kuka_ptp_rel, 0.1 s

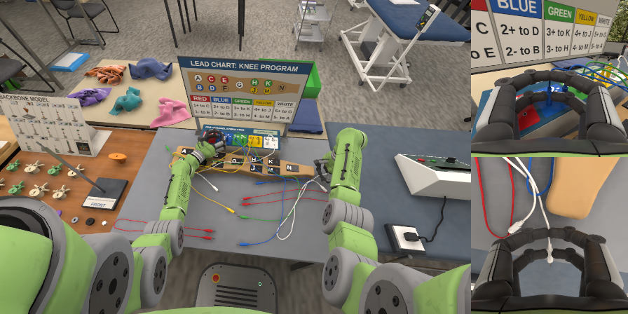R joints 17 19 30 46 39 -115 7, 575 -347 787, 1 0 -100, 97 25 1, 0, tips 18 -7 130, 18 5 130, -18 10 129, -18 -10 129. L joints 10 7 15 53 119 -49 -9, 699 142 874, 87 -50 0, -50 -87 0, 0, tips 18 6 131, 18 -4 131, -18 -10 130, -18 10 130. Torso joints 707. Base. Camera 106 8 1543, 57 6 -82, 11 -99 0

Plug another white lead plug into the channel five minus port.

R: PTP_REL {A1 -0.23, A2 -0.63, A3 2.78, A4 -0.12, A5 3.26, A6 -2.73, A7 3.12}
